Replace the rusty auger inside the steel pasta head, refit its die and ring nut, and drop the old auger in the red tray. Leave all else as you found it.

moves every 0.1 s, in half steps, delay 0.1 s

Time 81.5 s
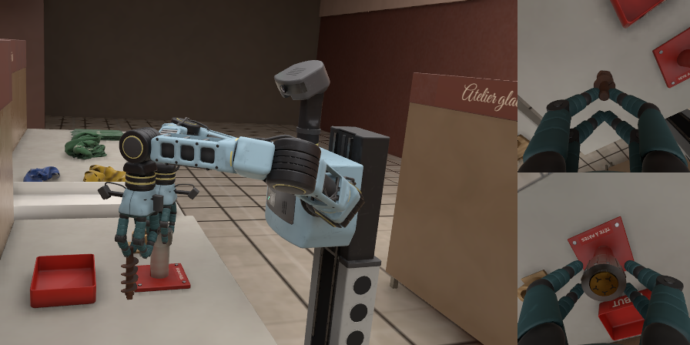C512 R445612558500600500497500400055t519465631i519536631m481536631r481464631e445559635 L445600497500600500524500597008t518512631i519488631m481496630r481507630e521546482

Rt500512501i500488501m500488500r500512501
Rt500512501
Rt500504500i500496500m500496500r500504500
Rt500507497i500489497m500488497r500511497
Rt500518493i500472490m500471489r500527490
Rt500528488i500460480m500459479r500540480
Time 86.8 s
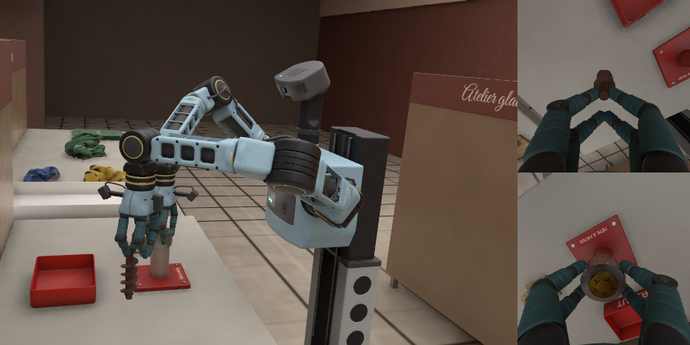C512 R445613558500600500488500401045t520469630i519530631m481531631r481469631e466527626 L445600497500600500524500597008t519512631i519488631m481496630r481507630e521546482

Rt499496501r500496501
Rt500499501i500501501
hold
R501500504500494500500
R501500504500464500500
R503498503500430500500
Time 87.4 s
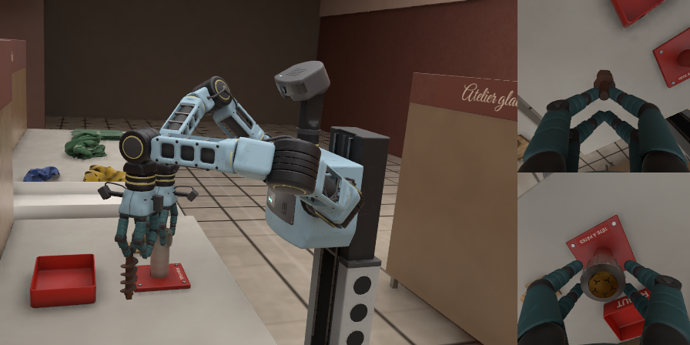C512 R445613558500600500490500400055t519464631i519535631m481535631r481464631e466528626 L445600497500600500524500597008t519512631i519488631m481496630r481507630e521546482

R503498503498404501500
R501498504498394501500
R501500504500392500500
R500498503501390502500e475522508
R501498502500390500500
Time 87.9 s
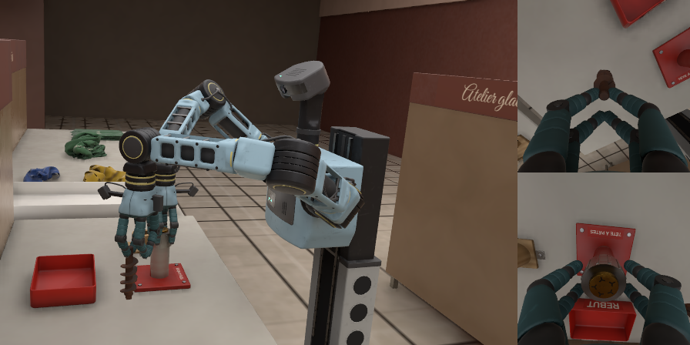C512 R445613558500600500557500418055t519464631i519535631m481536631r481464631e460532630 L445600497500600500524500597008t519512631i519488631m481496630r481507630e521546482

R501498502500396500500 Lt499488495i501521489
R503500503500426500500 Li501521489
Li501521489
Li501521489
Li501521489
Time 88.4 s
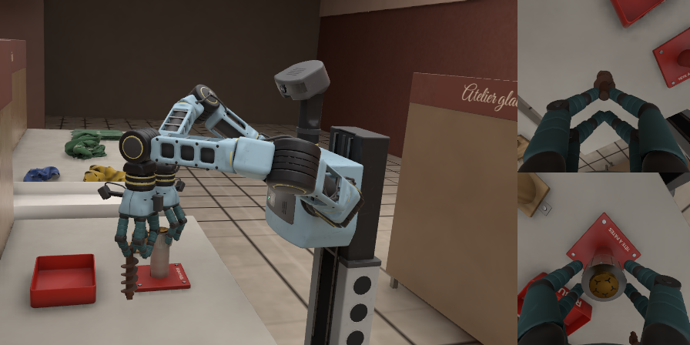C512 R445613558500600500592500461055t519464631i519535631m481536631r481464631e457535631 L445600497500600500524500597008t518512631i519488631m481496630r481507630e521546482

Li501521489
Li501521489
Rt500512500i500488500m500488501r500512500 Li501521489
R500498503 Li501521489
Rt500505500i500496499m500496500r500505499 Li501521489
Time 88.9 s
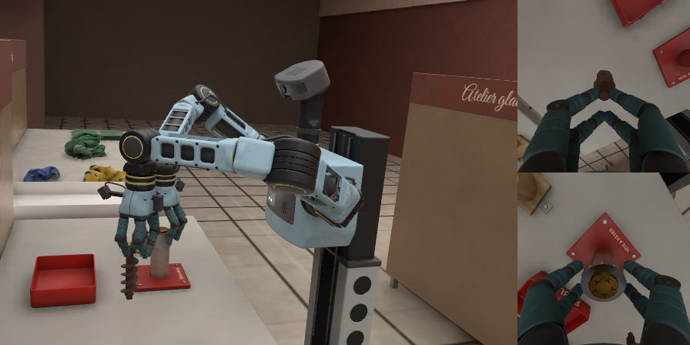C512 R445613558500600500592500462044t519470631i519530632m481531631r481469632e457535631 L445600497500600500524500597008t518512631i519488631m481496630r481507630e521546482

Rt500507498i500487497m500488497r500512497 Li501521489
Rt500518493i500470488m500471489r500529489 Li501521489
Rt500527488i500457478m500458479r500541479 Li501521489
Rr500541480 Li501521489
Rt499524490 Li501521489
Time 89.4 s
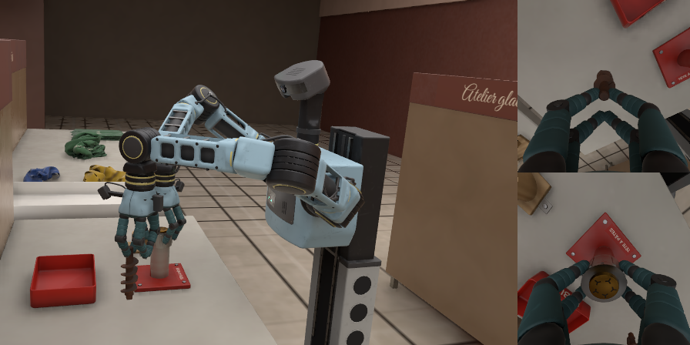C512 R445613558500600500592500462037t520475630i519528631m481527631r481473631e457535631 L445600497500600500524500597008t518512631i519488631m481496630r481507630e521546482

R503496503498512501500i500459480 Li501521489
R503496503498536501500 Li501521489
R503496503500556500500t499519494i500466486m500468487r500532487
R503496503500568500500
R501496502500560500500t499522492i500462482m500464483r500536483
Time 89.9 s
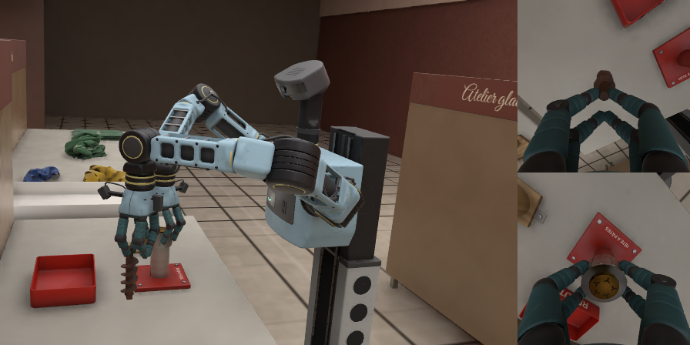C512 R445613558500600500580500440037t520474630i519527631m481527631r481473631e459534630 L445600497500600500524500597008t518512631i519488631m481496630r481507630e521546482

R501498502501540502500t499524491i500459479m500461480r500539481
hold
Ri500460480
hold
hold
R501496502t500513496i500478493m500479493r500521493 L479496518502502506500
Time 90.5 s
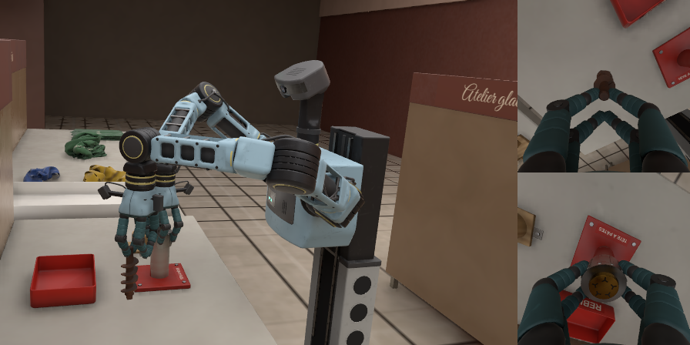C512 R445613558500600500570500429037t519474630i519527631m481526630r481473631e460533630 L445600497500600500524500597008t518512631i519488631m481496630r481507630e521546482

R501494502t500499500i500499500m500500501r500501500 L455496536505506512500
Rt500498500i500502500m500502500r500498500 L426498559507508518500
R503492503t500497500i500504500m500504500r500496500 L410498573510510521500
R503474503t500491501i500510500m500510500r500490500 L398498581511510525500
R502450506t499484501i500516500m500515500r500485500 L395496583511510528500
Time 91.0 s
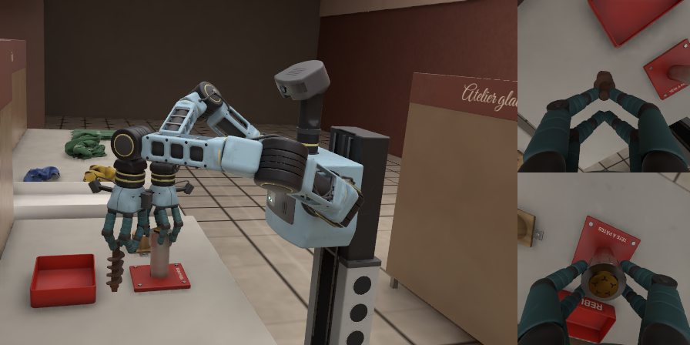C512 R445612558500600500569500427043t519470630i519530631m481529631r481470631e460532630 L434600504492600504528498596008t518512631i519488631m481496630r481507630e514547486

R503424513t499488501i500512500m500512500r500489500 L393496584511510528500
R508410528t499494500i500506500 L393496584511510528500e434520568
R515414554m500502500 L392498586511510528500
R520430581 L392500586509510529500
R524446601e523472597 L395512583508510530500
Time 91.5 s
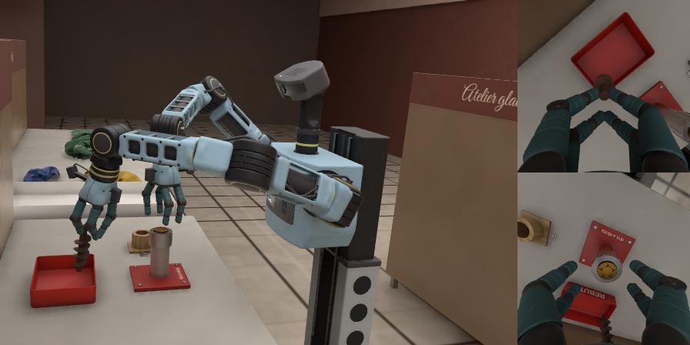C512 R446597563499600500568500427070t518457631i519543631m481543631r481457631e464526640 L408600523474596514536497593008t518512631i519488631m481496630r481507630e497552502

R525456608e525478602 L407530576508508530500
R527464601e520492599 L434556555508508528500
R525468590e506512593 L461576531508506525500
R520474572502500499500 L484578512506506522500
R516480558 L500568500506504519500
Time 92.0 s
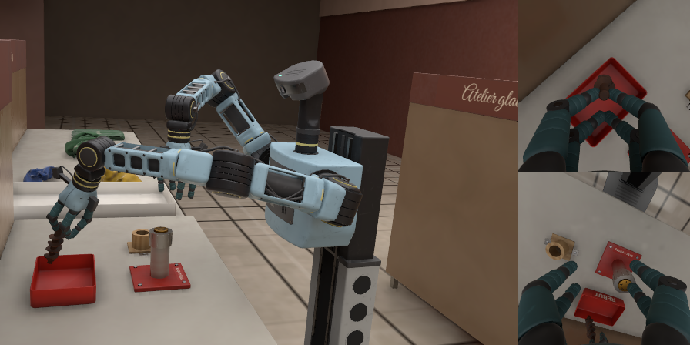C512 R450588583499600499568500427070t518456631i519543631m481543631r481457631e467524657 L392608536459589520542499591008t518512631i519488631m481496630r481507630e490560509

R510488536 L518546493
R509494519 L531528487
L540520482
L544518478
L543522479
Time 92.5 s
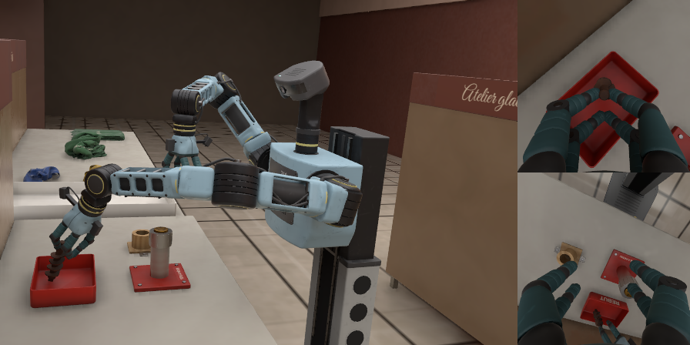C512 R452586590500600499568500427070t518456631i519543631m481543631r481457631e468526666 L395618534453585523543500590008t518512631i519488631m481496630r481507630e494562500

L541524480
L537526484
L531524487
L520518493
hold
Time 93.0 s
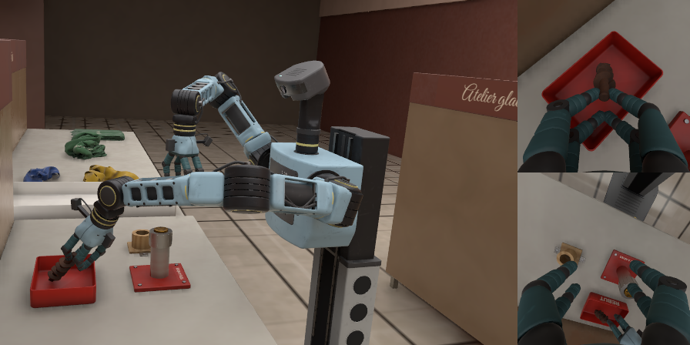C512 R452586590500600500568500427070t518456631i519543631m481543631r481457631e468526665 L403624530452585523543500590008t518512631i519488631m481496630r481507630e501562492

hold
L503500500
hold
hold
Lt500494498i500511496m500509496r500491496
Lt500499500i500501500m500501500r500501500
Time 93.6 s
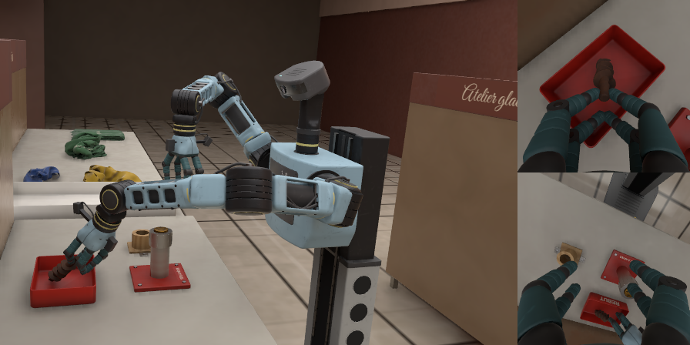C512 R452586590500600500568500427070t518456631i519543631m481543631r481457631e468526665 L404625530452585523543500590008t518513631i519488631m481496631r481507630e501562491

L501498502t500502500i500498500m500498500r500502500
Lt500504500i500496500m500496500r500504500
Lt500510500i500490500m500485500r500512500
Lt500514499i500485499m500479500r500518500
Lt500510500i500488500
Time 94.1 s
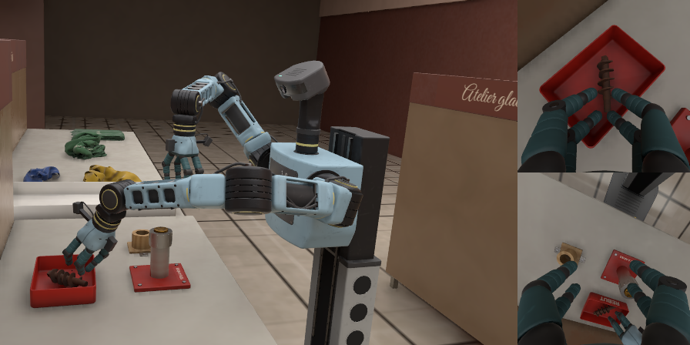C512 R452586590500600500568500427070t518456631i519543631m481543631r481457631e468526665 L404624530453585523543500590023t518520632i519481631m481487631r481515631e501562492

Lm500489500
hold
Li500499500r500502500
L504486499
L506462498
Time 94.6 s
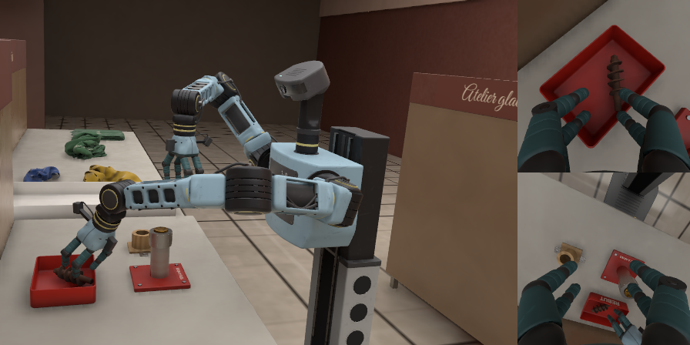C512 R452586590500600500568500427070t518456631i519543631m481543631r481457631e468526665 L404624530453585523543500590040t518528631i519472631m481473631r481527631e501562492

L515432495e515466495
L526410491
L535402486
L540404482
L538416483
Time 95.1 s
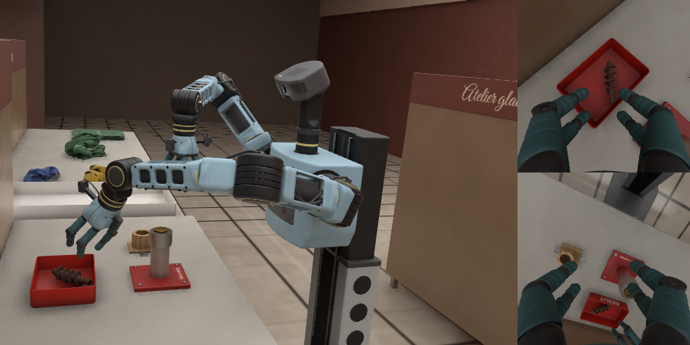C512 R452586590500600500568500427070t518456631i519543631m481543631r481457631e468526665 L409607527452585523543500590040t518528631i519472631m481472631r481528631e507553488

L534432484
L525450489
hold
L507488499
hold
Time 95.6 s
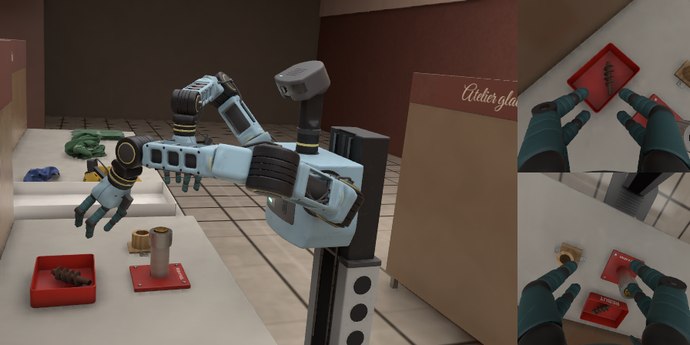C512 R452586590500600500568500427070t518456631i519543631m481543631r481457631e468526665 L413598525452585523543500590040t518528631i519472631m481472631r481528631e511550486

hold
hold
hold
hold
L502500499
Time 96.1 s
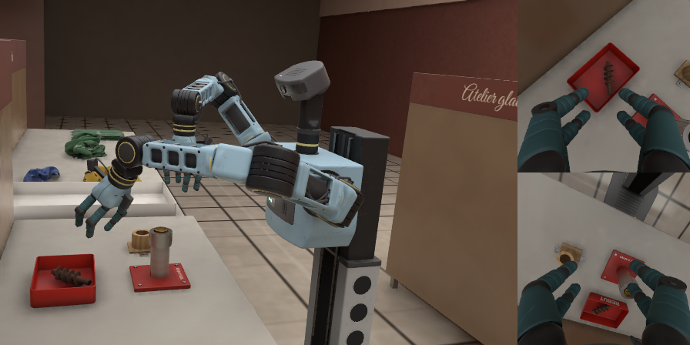C512 R452586590500600500568500427070t518456631i519543631m481543631r481457631e468526665 L413597525453585523543500590040t518528631i519472631m481472631r481528631e511550486

hold
hold
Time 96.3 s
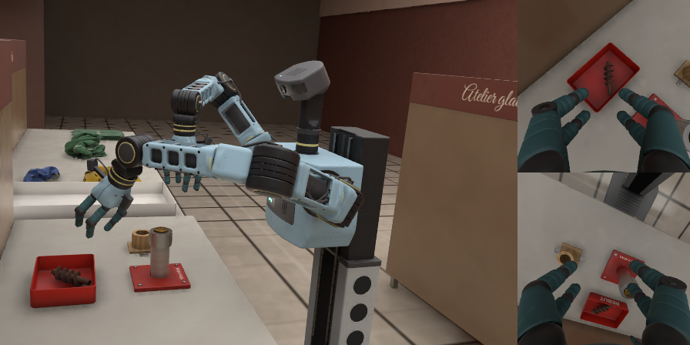C512 R452586590500600500568500427070t518456631i519543631m481543631r481457631e468526665 L413598525453585523543500590040t518528631i519472631m481472631r481528631e511550486

L503498500
hold
hold
hold
hold
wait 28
done
